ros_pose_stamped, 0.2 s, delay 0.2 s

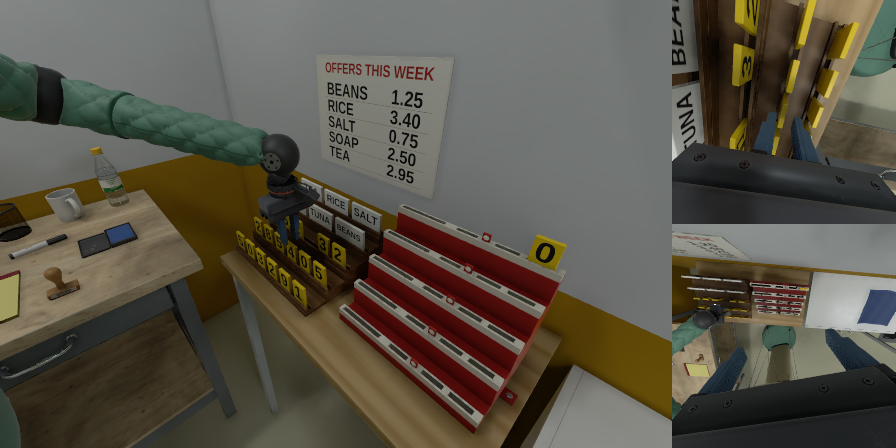R 653 -229 678, 0 0 -100, 0 -100 0, 110. L 660 166 60, 0 0 -100, -95 30 0, 22. Camera 199 -256 474, 72 45 -53, 51 -86 -3
right_pose: {position: {x: 0.6534, y: -0.2291, z: 0.6782}, orientation: {x: 1.000, y: 0.000, z: -0.001, w: 0.000}}
right_gripper: {position: 0.1100}
left_pose: {position: {x: 0.6599, y: 0.1658, z: 0.0598}, orientation: {x: -0.591, y: 0.806, z: 0.000, w: 0.002}}
left_gripper: {position: 0.0220}

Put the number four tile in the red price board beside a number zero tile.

right_pose: {position: {x: 0.6540, y: -0.2293, z: 0.6778}, orientation: {x: 1.000, y: 0.000, z: -0.001, w: 0.000}}
left_pose: {position: {x: 0.6605, y: 0.1660, z: 0.0288}, orientation: {x: -0.591, y: 0.806, z: -0.001, w: 0.002}}
